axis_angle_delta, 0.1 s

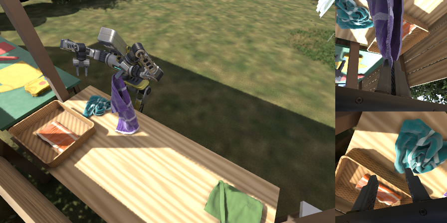R 357 -144 1085, 31 -1 -95, -70 67 -24, 47. L 416 321 1305, 40 -50 -77, 91 34 25, 3. Base. Camera 991 960 1936, -59 -29 -75, -50 86 6

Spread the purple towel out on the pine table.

right position: 0.0 0.0 0.0
left position: -3.2 -0.5 1.7; rotation: 0.38 -0.40 -0.83 8.8; gripper: 0.4
